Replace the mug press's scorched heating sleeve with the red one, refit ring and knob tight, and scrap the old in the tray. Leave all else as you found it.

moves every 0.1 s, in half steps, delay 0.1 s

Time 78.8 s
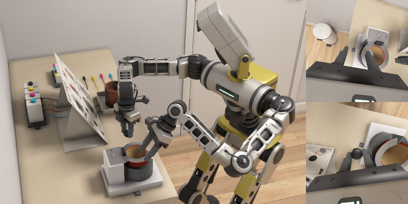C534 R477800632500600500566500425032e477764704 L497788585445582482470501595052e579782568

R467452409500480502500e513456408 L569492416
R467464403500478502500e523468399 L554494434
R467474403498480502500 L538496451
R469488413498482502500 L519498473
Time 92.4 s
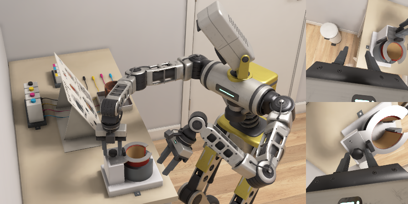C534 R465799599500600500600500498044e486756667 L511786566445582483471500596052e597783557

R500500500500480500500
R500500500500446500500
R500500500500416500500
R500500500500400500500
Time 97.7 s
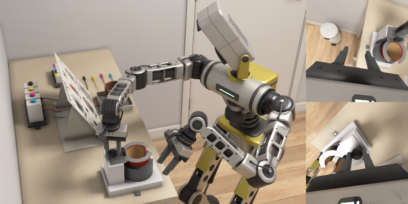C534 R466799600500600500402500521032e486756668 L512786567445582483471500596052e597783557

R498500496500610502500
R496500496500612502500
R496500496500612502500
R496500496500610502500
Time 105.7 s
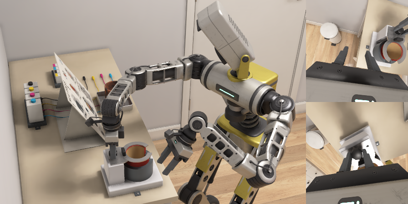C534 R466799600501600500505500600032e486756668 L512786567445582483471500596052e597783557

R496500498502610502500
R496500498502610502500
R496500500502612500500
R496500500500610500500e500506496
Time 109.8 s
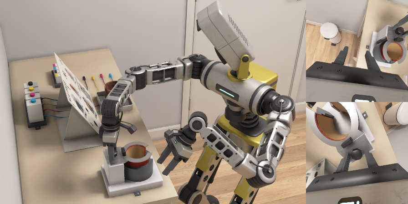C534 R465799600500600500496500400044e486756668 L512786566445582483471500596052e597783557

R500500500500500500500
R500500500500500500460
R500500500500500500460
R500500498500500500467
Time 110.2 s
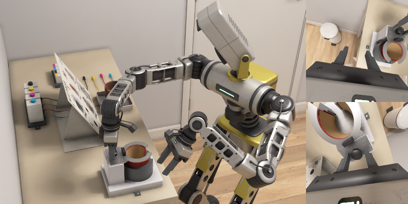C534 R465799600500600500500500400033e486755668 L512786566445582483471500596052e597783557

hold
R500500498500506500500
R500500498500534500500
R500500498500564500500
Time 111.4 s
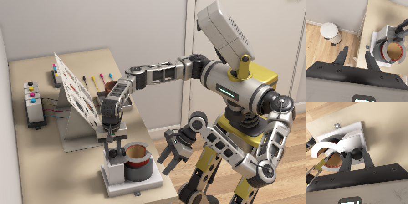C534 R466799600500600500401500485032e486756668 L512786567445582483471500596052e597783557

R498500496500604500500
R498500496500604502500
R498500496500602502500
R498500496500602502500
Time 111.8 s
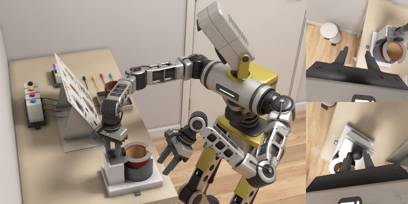C534 R466799600501600501417500556032e486756668 L512786567445582483471500596052e597783557

R496500496500604502500
R496500496500604502500
R496500496500604502500
R496500498500600502500
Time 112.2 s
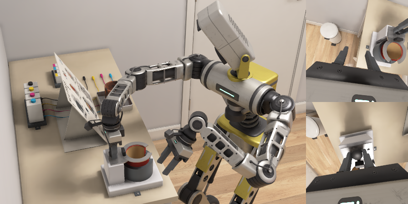C534 R466799600501600500477500597032e486756668 L512786567445582483471500596052e597783557

R496500498500582502500
R496500498502564502500
R496500498502556502500
R496500498500552502500
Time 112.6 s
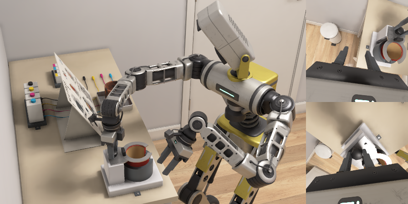C534 R466799600500600500530500595033e486756668 L512786567445582483471500596052e597783557

R498500498500536500500
R498500498500518500500
hold
hold
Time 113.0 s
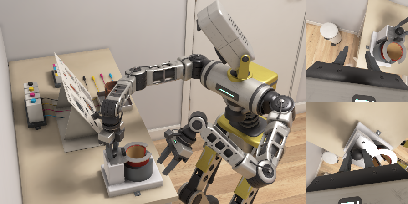C534 R465799600500600500547500588032e486756668 L512786567445582483471500596052e597783557

R500500498500506500512
hold
hold
hold
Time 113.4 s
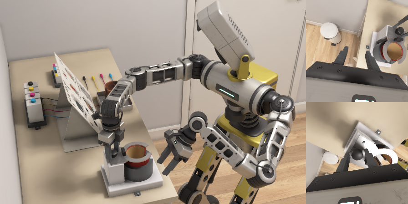C534 R465799599500600500548500588044e486756668 L512786566445582483471500596052e597783557

R500488500
R500468500
R504450508500496504500
R509444522500490508500
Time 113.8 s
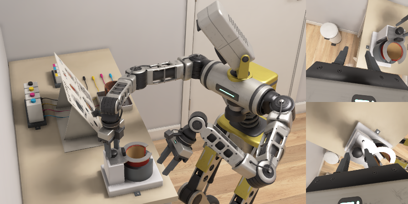C534 R465795600500600500549500587044e486755667 L512786566445582483471500596052e597783557

R515452539500484514500
R520470553503478518500e476478563
R524486561505474522500e478478569
R526490563505472522500e482476571
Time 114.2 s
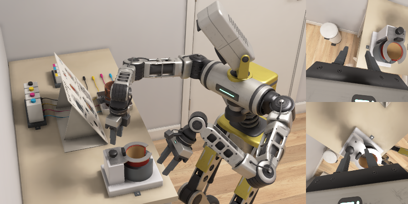C534 R469786609488599501536504593044e483750676 L512786566445582483471500596052e597783557

R528492561505472522536e486478571
R526490561505472522500e490480564
R526492561505472520500
R526490561505474520500
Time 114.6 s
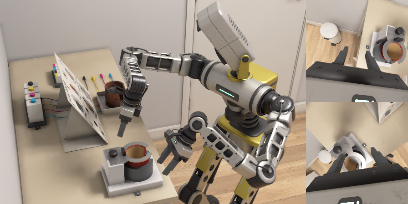C534 R475784622471596499515506599080e480745691 L512786566445582483471500596052e597783557

R526490561505474522500e500484560
R526490561505472522500e506474562
R528488559505472522500e506480560
R528488559503474520500
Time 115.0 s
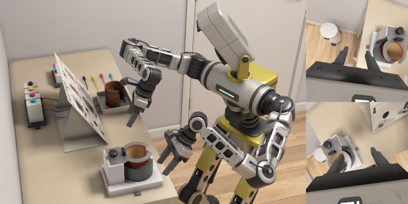C534 R480782635457590494494504600080e480742704 L512786566445582483471500596052e597784557

R524492551503478518500
R517494537502484514500
R511494522502490508500
R504498510
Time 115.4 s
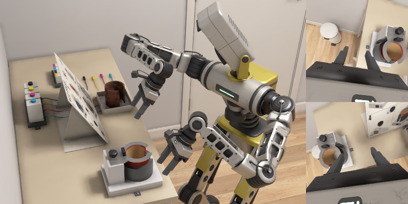C534 R485780644447584488479501598080e481741714 L512786567445582483471500596052e597783557

R500500502502498500500
hold
hold
hold
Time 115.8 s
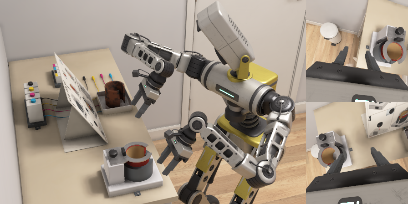C534 R485780645447584488478500597080e481741715 L512786566445582483471500596052e597783557

hold
hold
hold
hold
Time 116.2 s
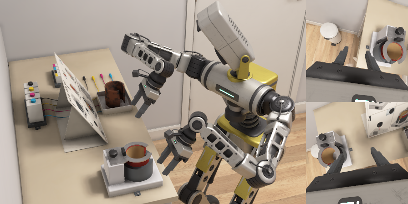C534 R485780645447584488478500597080e481741715 L512786566445582483471500596052e597783557

hold
hold
hold
hold
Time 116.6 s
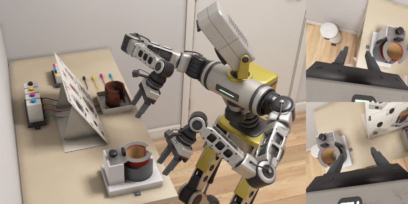C534 R485780645447584488478500597080e481741715 L512786566445582483471500596052e597783557

done
